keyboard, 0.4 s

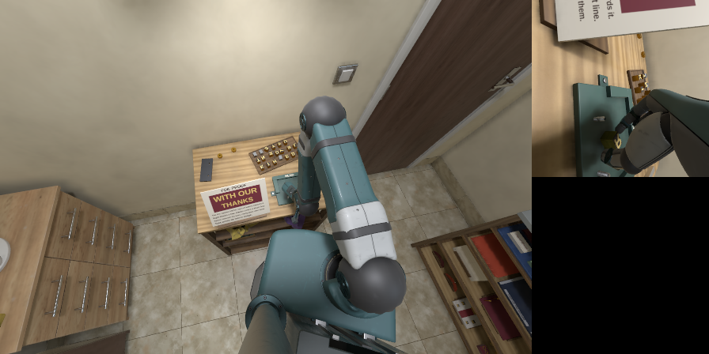R 130 916 386, 35 88 31, -70 3 71, 17, tips 16 25 125, 15 70 126, 7 44 65. Base. Head 14 63. Camera 950, 0 89 45, 100 0 0

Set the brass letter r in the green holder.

> d1 r4 w2 k9 e22 j15 z2 thumb 0 3 0 index 1 -2 1 middle -1 1 7
